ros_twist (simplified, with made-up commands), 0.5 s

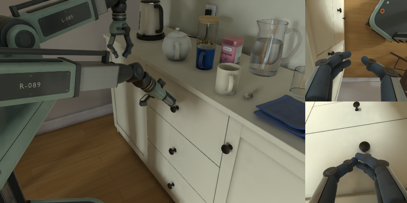R 550 304 729, 62 34 -71, -42 91 6, 0, tips 0 -4 145, 12 6 146, -12 6 146. L 335 499 875, -2 -7 -100, -88 -48 5, 22, tips 0 20 145, 12 -19 147, -12 -19 147. Camera 436 -549 1225, 3 87 -50, 100 -4 0

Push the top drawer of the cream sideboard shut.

right_twist: {linear: {x: -0.096, y: -0.051, z: 0.037}, angular: {x: 0.00, y: 0.00, z: 0.00}}
right_gripper: {position: 0.024}
right_thumb: {thumb_x: 0.000, thumb_y: -0.029, thumb_z: 0.001}
right_index: {index_x: 0.000, index_y: 0.022, index_z: 0.000}
right_middle: {middle_x: 0.000, middle_y: 0.022, middle_z: 0.000}
left_twist: {linear: {x: -0.001, y: 0.000, z: 0.000}, angular: {x: 0.00, y: 0.00, z: 0.00}}
left_gripper: {position: 0.023}
left_thumb: {thumb_x: 0.000, thumb_y: 0.000, thumb_z: 0.000}
left_index: {index_x: 0.000, index_y: 0.000, index_z: 0.000}
left_middle: {middle_x: 0.000, middle_y: 0.000, middle_z: 0.000}
